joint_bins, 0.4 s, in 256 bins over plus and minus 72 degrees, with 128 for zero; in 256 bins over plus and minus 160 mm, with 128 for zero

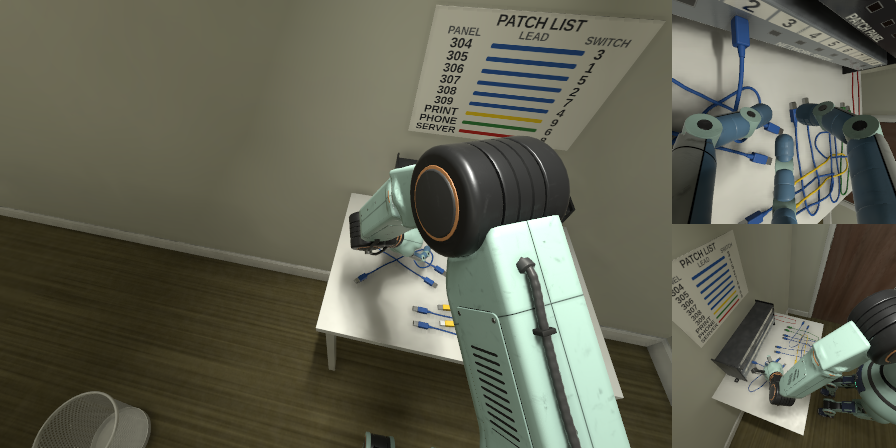R joints -28 44 101 99 -55 27, 539 87 112, 48 -61 -63, -49 -78 38, 25, tips 0 -21 147, 18 10 147, -18 11 147. Torso joints 266. Base. Camera 47 226 758, 61 13 -78, 21 -98 0

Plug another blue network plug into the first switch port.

130 139 99 172 103 123 45 128 128 128 128 128 128 128 128 128 128 128 128 128
